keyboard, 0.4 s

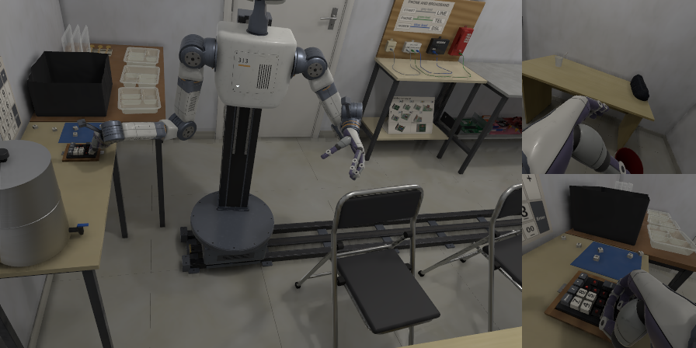R -563 932 1212, -48 88 -8, -22 -3 98, 0, tips 20 39 103, 20 52 104, 6 43 69, -10 40 62, -21 39 56. L 341 681 951, -60 56 -57, -65 7 76, 96, tips 15 12 123, 21 -106 124, 4 -106 125, -13 -107 122, -28 -104 102. Base. Camera 955, 8 62 78, 99 -13 0

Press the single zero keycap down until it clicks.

R> a1 r15 z4 thumb -1 -10 3 index -2 12 3 middle 0 0 2 ring 0 1 3 little 0 0 1
